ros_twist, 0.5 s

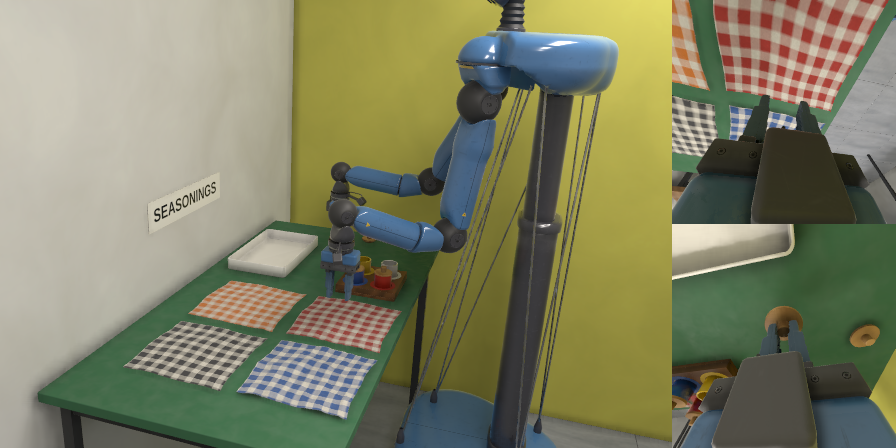R 560 -189 878, 1 0 -100, 1 -100 0, 16. L 376 416 922, 1 0 -100, -100 0 -1, 40. Base. Camera -34 1864 1614, 27 -91 -31, -95 -29 4

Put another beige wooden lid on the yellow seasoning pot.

right_twist: {linear: {x: -0.103, y: 0.141, z: 0.049}, angular: {x: 0.00, y: 0.00, z: 0.00}}
right_gripper: {position: 0.010}
left_twist: {linear: {x: 0.000, y: 0.000, z: 0.000}, angular: {x: 0.00, y: 0.00, z: 0.00}}
left_gripper: {position: 0.040}
cmd_vel: {linear: {x: 0.000, y: 0.000}, angular: {z: 0.000}}
